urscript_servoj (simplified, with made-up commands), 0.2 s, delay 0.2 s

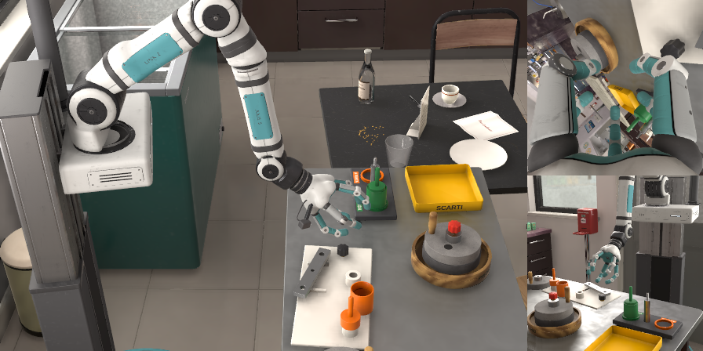R joints 8 48 123 3 -43 -101, 640 -90 134, 77 -15 -62, 7 99 -15, 74, tips 0 -45 146, 43 -14 147, 27 36 147, -27 36 146, -43 -14 147. Torso joints 870. Base. Camera 282 -1619 1340, 8 82 -57, 99 -12 -4
servoj([0.1378, 0.8391, 2.1500, 0.0602, -0.7543, -1.7671])
rq_move(135)
set_thumb([0.000, -0.045, 0.146])
set_index([0.043, -0.014, 0.147])
set_middle([0.027, 0.036, 0.147])
set_ring([-0.027, 0.036, 0.146])
set_little([-0.043, -0.014, 0.147])
set_torso([0.870])
set_base([0.000, 0.000, 0.0000])

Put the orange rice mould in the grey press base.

servoj([0.2933, 0.8435, 2.1531, 0.1197, -0.7170, -1.8356])
set_index([0.043, -0.013, 0.147])
set_middle([0.026, 0.037, 0.147])
set_ring([-0.027, 0.037, 0.146])
